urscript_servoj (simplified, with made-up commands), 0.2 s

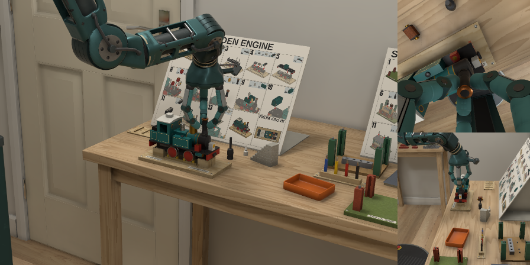R joints 11 17 80 33 -74 123, 522 -26 922, -1 0 -100, -72 -70 1, 17, tips 0 -14 152, 15 9 152, -16 9 152. Torso joints 836. Base. Camera -600 -1058 1433, 69 64 -33, 69 -73 2
servoj([0.1860, 0.3039, 1.3888, 0.5718, -1.2965, 2.1399])
rq_move(226)
set_thumb([0.000, -0.014, 0.152])
set_index([0.015, 0.009, 0.152])
set_middle([-0.016, 0.009, 0.152])
set_torso([0.836])
set_base([0.000, 0.000, 0.0000])

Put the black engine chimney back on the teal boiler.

servoj([0.2130, 0.4026, 1.2372, 0.6837, -1.5392, 1.7180])
rq_move(228)
set_thumb([0.000, -0.013, 0.151])
set_index([0.014, 0.009, 0.152])
set_middle([-0.015, 0.008, 0.152])
